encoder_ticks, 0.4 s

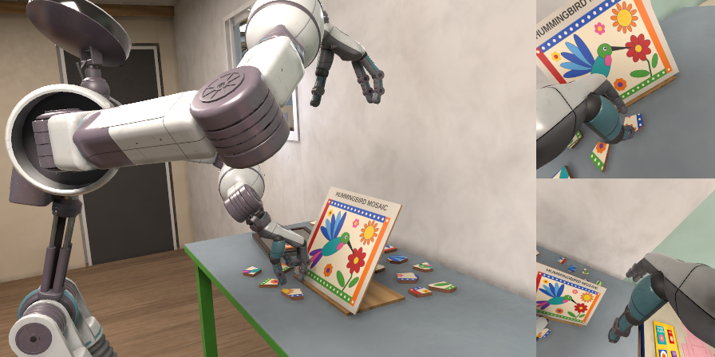R joints 107 54 -56 113 -107 101 -129, 648 -244 546, 0 0 -100, 100 0 0, 119, tips 21 -14 152, 30 130 154, 6 130 155. L joints 91 26 -105 121 31 -86 112, 545 -70 59, 0 -9 -100, -99 -10 1, 17, tips 21 -31 153, 23 -84 155, 9 -54 92. Torso joints 531. Base. Camera 221 -1223 538, 23 96 -16, 97 -24 -6
3266,2662,1411,3328,834,3201,579,119,21,-14,152,30,130,154,6,130,155,3085,2344,849,3429,2404,1073,3323,17,21,-31,153,23,-84,155,9,-54,92,531,0,0,2048

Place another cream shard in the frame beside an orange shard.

3267,2662,1412,3328,834,3201,579,119,21,-14,152,30,130,154,6,130,155,3081,2345,845,3424,2395,1081,3328,17,22,-31,153,23,-84,155,9,-54,92,531,0,0,2048
